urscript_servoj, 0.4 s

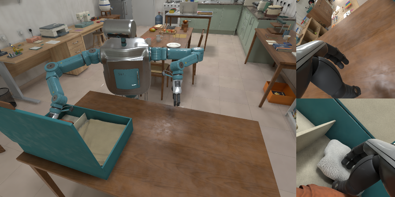R joints 87 67 -93 96 28 -49 79, 625 -434 833, 25 -9 -96, 90 -33 26, 42, tips 16 19 124, 21 76 125, 4 76 125. L joints 116 81 -99 128 67 -68 52, 482 332 951, 0 -1 -100, -100 0 0, 57, tips 15 -11 124, 21 -83 125, 4 -83 125. Torso joints 220. Base. Camera 1298 148 1592, -80 1 -60, 3 100 -2
servoj([1.5102, 1.1646, -1.6296, 1.6731, 0.4840, -0.8540, 1.3816]) # right
rq_move(142) # right
set_thumb([0.016, 0.019, 0.124]) # right
set_index([0.021, 0.076, 0.125]) # right
set_middle([0.004, 0.076, 0.125]) # right
servoj([2.0259, 1.4104, -1.7304, 2.2370, 1.1644, -1.1818, 0.9109]) # left
rq_move(105) # left
set_thumb([0.015, -0.011, 0.124]) # left
set_index([0.021, -0.083, 0.125]) # left
set_middle([0.004, -0.083, 0.125]) # left
set_torso([0.220])
set_base([0.000, 0.000, 0.0000])

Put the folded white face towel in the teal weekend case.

servoj([1.4742, 1.1669, -1.6176, 1.6861, 0.3704, -0.8467, 1.4636]) # right
rq_move(242) # right
set_thumb([0.017, 0.044, 0.118]) # right
set_index([0.020, 0.059, 0.122]) # right
set_middle([0.004, 0.066, 0.123]) # right
rq_move(103) # left
set_index([0.021, -0.082, 0.125]) # left
set_base([0.000, 0.000, 0.0005])
